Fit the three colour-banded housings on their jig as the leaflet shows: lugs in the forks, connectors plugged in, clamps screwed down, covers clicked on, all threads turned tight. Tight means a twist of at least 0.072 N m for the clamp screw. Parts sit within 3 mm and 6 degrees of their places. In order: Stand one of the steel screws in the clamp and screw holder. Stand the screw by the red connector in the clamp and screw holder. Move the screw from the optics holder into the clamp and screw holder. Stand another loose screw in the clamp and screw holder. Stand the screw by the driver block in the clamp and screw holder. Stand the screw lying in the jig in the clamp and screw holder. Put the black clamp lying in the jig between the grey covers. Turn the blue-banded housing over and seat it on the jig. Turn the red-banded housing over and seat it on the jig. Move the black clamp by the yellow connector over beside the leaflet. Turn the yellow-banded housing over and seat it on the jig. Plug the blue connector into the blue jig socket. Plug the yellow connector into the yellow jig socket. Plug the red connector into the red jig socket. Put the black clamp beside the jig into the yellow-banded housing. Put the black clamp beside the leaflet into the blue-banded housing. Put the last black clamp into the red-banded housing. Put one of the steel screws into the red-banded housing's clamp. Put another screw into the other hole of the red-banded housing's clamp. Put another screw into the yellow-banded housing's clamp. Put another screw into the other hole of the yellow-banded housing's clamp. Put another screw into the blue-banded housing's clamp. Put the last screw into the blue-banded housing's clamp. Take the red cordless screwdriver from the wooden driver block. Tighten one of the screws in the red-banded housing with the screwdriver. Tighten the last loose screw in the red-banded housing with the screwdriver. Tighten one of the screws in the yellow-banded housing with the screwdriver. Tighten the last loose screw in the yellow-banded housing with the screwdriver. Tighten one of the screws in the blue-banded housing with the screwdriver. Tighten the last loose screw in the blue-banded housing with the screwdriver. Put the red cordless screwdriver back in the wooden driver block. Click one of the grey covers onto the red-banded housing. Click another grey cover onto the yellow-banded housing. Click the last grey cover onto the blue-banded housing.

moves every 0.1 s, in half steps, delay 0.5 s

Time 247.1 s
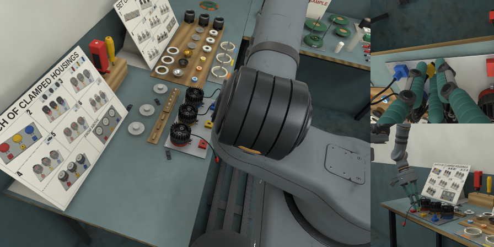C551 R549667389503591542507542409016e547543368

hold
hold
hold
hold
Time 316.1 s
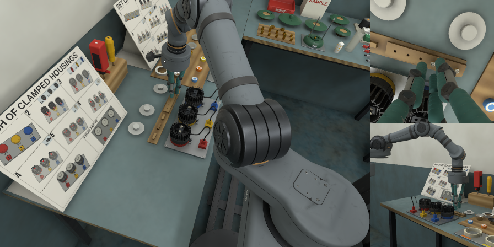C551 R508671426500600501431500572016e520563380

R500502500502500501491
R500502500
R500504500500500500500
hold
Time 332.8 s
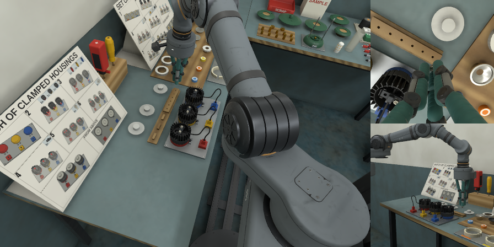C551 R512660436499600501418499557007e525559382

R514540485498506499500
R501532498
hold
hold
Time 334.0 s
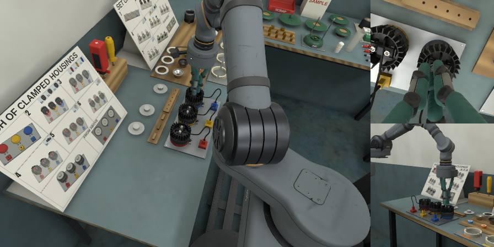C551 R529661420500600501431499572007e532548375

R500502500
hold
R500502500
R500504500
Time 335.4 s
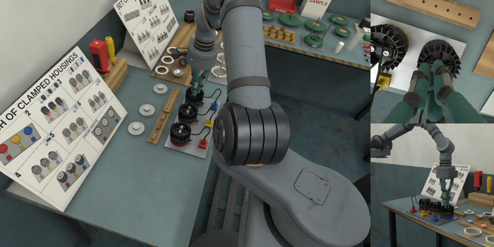C551 R529662420500600501431499572007e532549376

R499502502
R497504501
hold
hold
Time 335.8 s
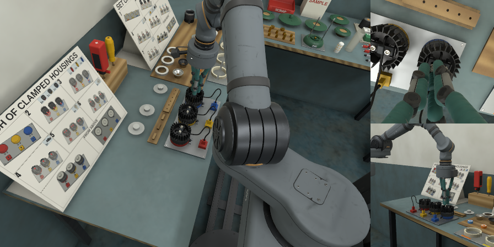C551 R529661420500600501431499572007e532548375

R500502500
hold
R500502500
R500502500
hold
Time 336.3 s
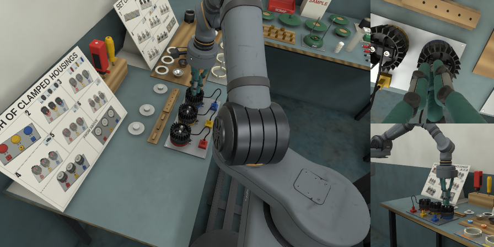C551 R528661420500600501431499572007e532549375

R500502500
R500504500
R500506500
hold
hold
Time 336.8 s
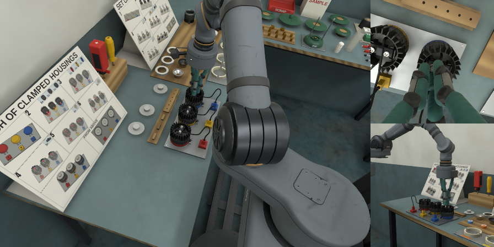C551 R528662420500600501431499572007e532549376

hold
R500500500500502500506
hold
hold
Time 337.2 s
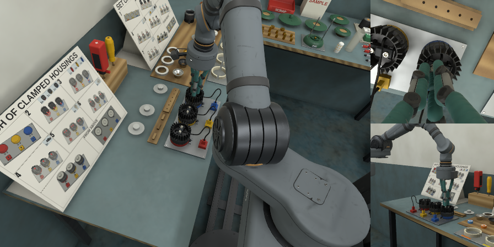C551 R528663420500600501431499572007e532549376

hold
R500490500
R500474500
R500472500
hold
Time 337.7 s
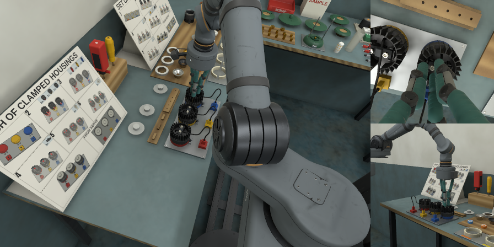C551 R528663420500600501431499573013e532549376

hold
hold
hold
B500498500
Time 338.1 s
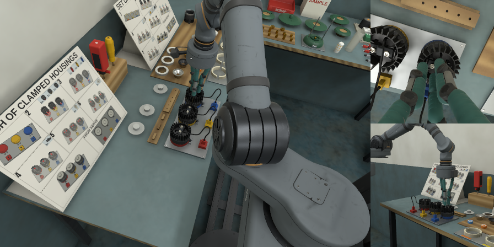C551 R528659420500600501431499573013e532547374

B500491500
R502500501 B500481500
B500471500
B500462500
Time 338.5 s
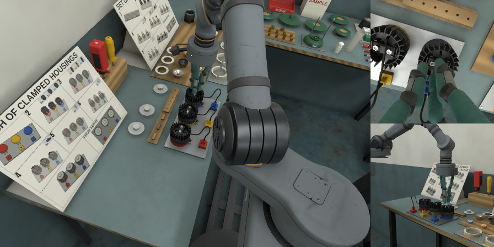C551 R528659420500600501431499573013e532547374

B500454501
B500447501
B500441500
B500437500
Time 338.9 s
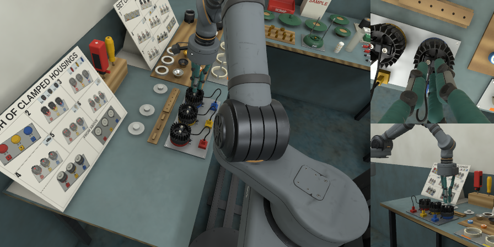C551 R530658425500600501431499573013e534547381

B500434501
B500432501
B500432500
B500434500
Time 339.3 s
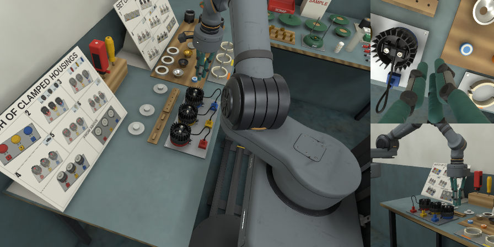C551 R535658442500600501431499572013e538547396

B499436500
B499441501
B500447501
B500454500
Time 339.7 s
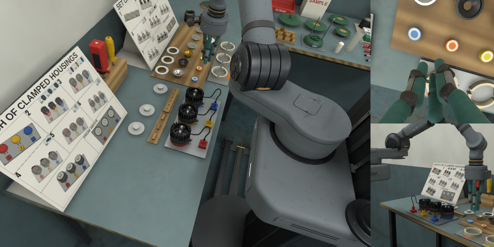C551 R543658473500600501431499572013e548547431

B500462500
B500471500
B500480500
B500490500
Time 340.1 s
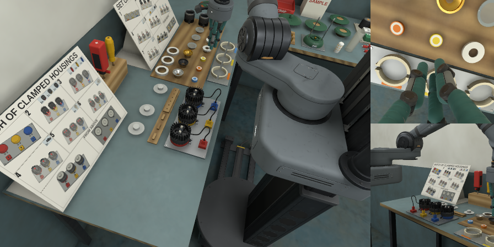C551 R551659499500600501431499572013e555547456

hold
hold
R499468497500488500540 B500500500
R502434501500476500540
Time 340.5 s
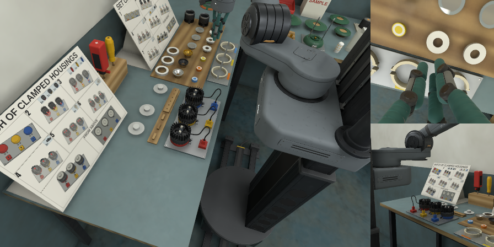C551 R555659514500600501431499572013e559547469

R501408503500468500540
R500398500500462500540
R495392497500458500540
R490394493498456499533
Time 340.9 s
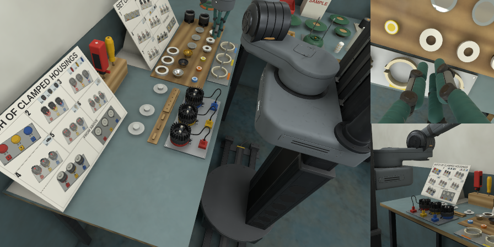C551 R555658515500600501430499571013e559545469

R470406480497450501500
R449422461497446501500
R428450446498450499500
R415476437498454499500
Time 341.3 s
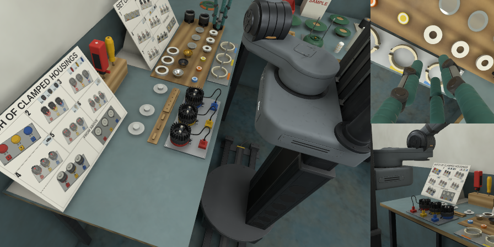C551 R555638515500600502414499551039e561534462

R410494433498456499500
R411500435500458500500
R411500435500460500500
R413498436497460501500
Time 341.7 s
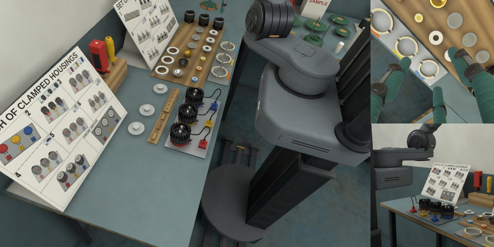C551 R548619510499600502401499517067e558525452

R411500435497460501500
R413502436500460500500
R414500434500460500500
R413500433500460500500
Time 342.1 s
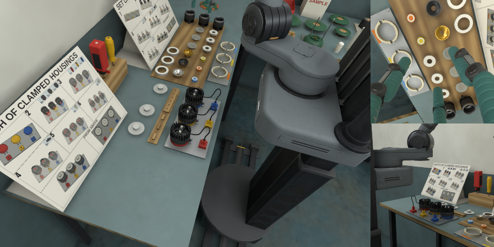C551 R528617496500600502401500484067e548523442

R411500435499460502500
R412500437499460502500
R414500438500460500500
R413500436500460500500
